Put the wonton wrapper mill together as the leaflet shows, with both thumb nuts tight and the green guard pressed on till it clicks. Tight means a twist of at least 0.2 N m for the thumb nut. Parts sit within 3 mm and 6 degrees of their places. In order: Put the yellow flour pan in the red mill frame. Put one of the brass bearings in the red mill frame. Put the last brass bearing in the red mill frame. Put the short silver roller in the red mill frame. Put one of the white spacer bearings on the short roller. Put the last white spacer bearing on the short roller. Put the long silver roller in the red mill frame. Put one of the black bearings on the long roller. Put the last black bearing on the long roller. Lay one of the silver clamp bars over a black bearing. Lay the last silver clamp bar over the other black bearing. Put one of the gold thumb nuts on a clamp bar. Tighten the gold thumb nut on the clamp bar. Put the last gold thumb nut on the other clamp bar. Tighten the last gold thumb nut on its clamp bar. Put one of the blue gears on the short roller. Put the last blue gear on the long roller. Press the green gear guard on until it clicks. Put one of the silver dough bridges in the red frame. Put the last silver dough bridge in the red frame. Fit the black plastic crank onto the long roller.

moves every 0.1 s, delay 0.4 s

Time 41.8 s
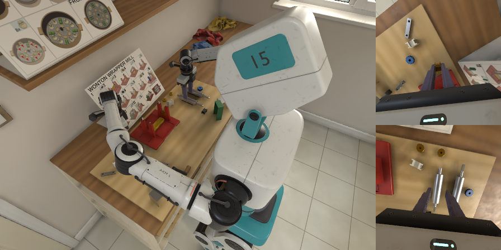C550 R501712479505600508551491585046e572634470 L424705396500600500450500587018e457637329

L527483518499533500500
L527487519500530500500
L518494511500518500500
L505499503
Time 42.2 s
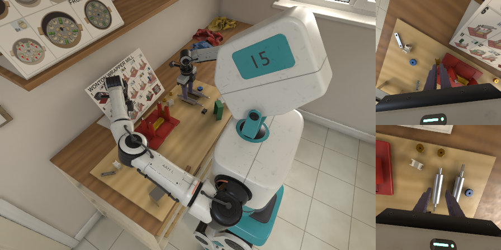C550 R501712479505600508551491585046e572634470 L434694403500600500501500600009e461632333

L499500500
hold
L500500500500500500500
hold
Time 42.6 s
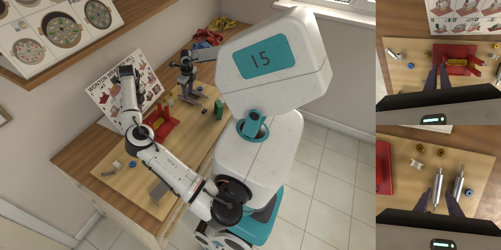C550 R501712479505600508551491585046e572634470 L443689409500600500536500593009e464631337

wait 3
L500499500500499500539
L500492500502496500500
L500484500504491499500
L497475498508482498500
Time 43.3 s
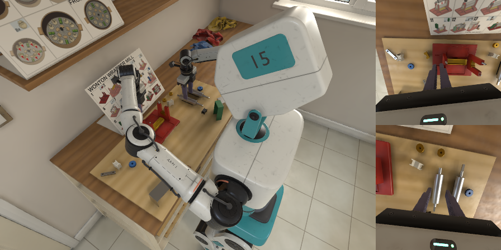C550 R501712479505600508551491585046e572634470 L443689409500600500536500593009e464631337

L495473495511474497500
L491487489512470495500
L489506485513469493500
L489518486513468491500
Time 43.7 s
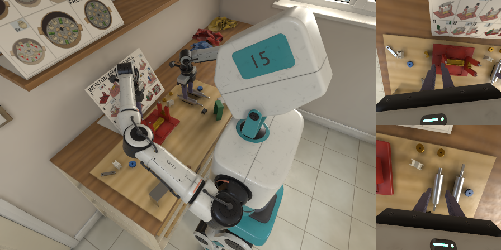C550 R501712479505600508551491585046e572634470 L443682409501600507521493598039e462627333

L491522489513468489500
L493523492513469487500
L494524493513470486500
L494524494513471484500
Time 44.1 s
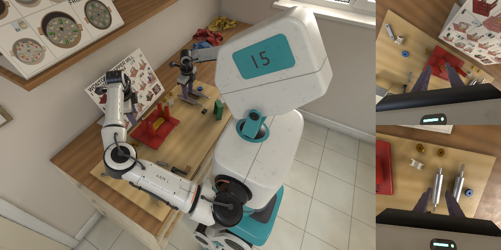C550 R500712479505600508551491585046e572634470 L438682403502596527473475593048e452629312

L495525494512471483500e496520466
L495526494512472481500e498521469
L495528495512474480500e500524471
L495528495511478482500
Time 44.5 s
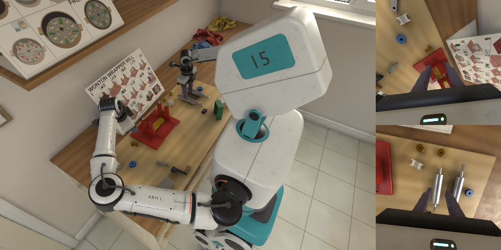C550 R501712479505600508551491585046e572634470 L435693400504588547429470563048e447639295

L497526496509482484500
L498520498506487488500
L499516499504492492500
L500510500502495495500
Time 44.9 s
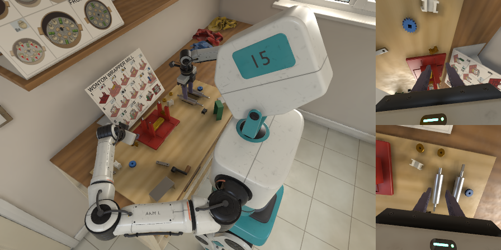C550 R501712479505600508551491585046e572634470 L433705398506577564404487525048e447649282

L499506500501497498500
hold
L500501500500500500500
L500500500
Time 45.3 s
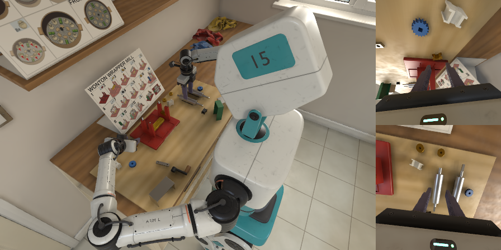C550 R501712479505600508551491585046e572634470 L432712397507571570401499511048e448654278

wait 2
L500505500
L500510499
L500515499
L499517500
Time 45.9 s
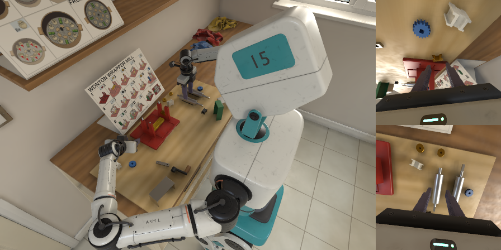C550 R501712479505600508551491585046e572634470 L432713397506571570400500509048e448655278

L500514500
L501510500
L500507500
L500504500
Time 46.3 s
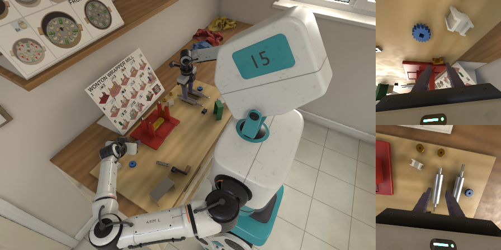C550 R501712479505600508551491585046e572634470 L432718397506571570400500509048e448658278

hold
hold
L500500500500500500477
hold
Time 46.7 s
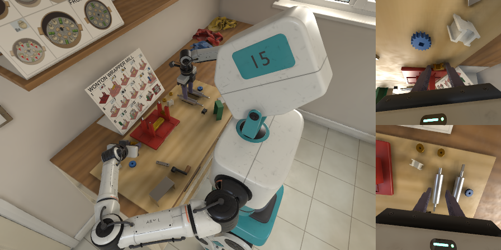C550 R501712479505600508551491585046e572634470 L432722397506571570400500509048e449660279

hold
hold
hold
hold
hold
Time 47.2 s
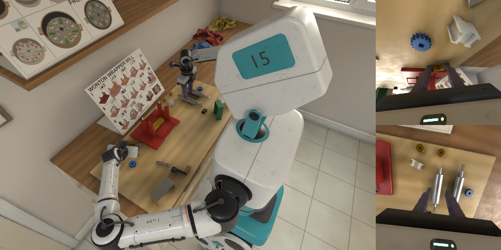C550 R501712479505600508551491585046e572634470 L432722397506571570400500509035e449660279

hold
L500493500
L502486498497500500500
L512483488488501501500
L522485478478501502500
L524489472471500503500e497458522
